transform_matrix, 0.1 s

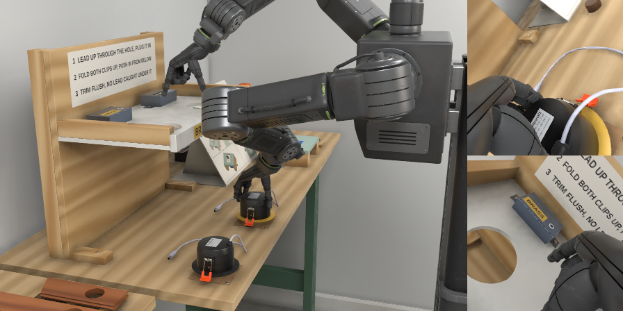R 535 2 358, 0 0 -100, 99 17 0, 60, tips 13 -11 103, 13 88 104, 6 37 62, -9 34 56, -18 33 50. L 403 -137 56, 0 0 -100, -91 42 0, 73, tips 13 5 105, 18 -81 106, 3 -81 105, -11 -78 102, -24 -78 91. Base. Camera 1 1207 588, 31 -91 -28, -95 -32 -1
right matrix: -0.172 0.985 -0.002 0.535 0.985 0.172 0.000 0.002 0.000 -0.002 -1.000 0.358; gripper: 0.060; thumb: 0.013 -0.011 0.103; index: 0.013 0.088 0.104; middle: 0.006 0.037 0.062; ring: -0.009 0.034 0.056; little: -0.018 0.033 0.050
left matrix: -0.418 -0.909 -0.003 0.403 -0.909 0.417 0.003 -0.137 -0.001 0.004 -1.000 0.056; gripper: 0.073; thumb: 0.013 0.005 0.105; index: 0.018 -0.081 0.106; middle: 0.003 -0.081 0.105; ring: -0.011 -0.078 0.102; little: -0.024 -0.078 0.091
base: 0.000 0.000 0.000

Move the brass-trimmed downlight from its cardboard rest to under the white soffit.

right matrix: -0.172 0.985 -0.001 0.534 0.985 0.172 -0.001 0.002 -0.001 -0.001 -1.000 0.358; thumb: 0.013 -0.010 0.103; index: 0.013 0.089 0.104
left matrix: -0.417 -0.909 -0.001 0.403 -0.909 0.417 0.001 -0.137 0.000 0.001 -1.000 0.056; gripper: 0.058; thumb: 0.014 -0.038 0.104; index: 0.017 -0.055 0.105; middle: 0.003 -0.066 0.104; ring: -0.011 -0.074 0.102; little: -0.024 -0.076 0.091
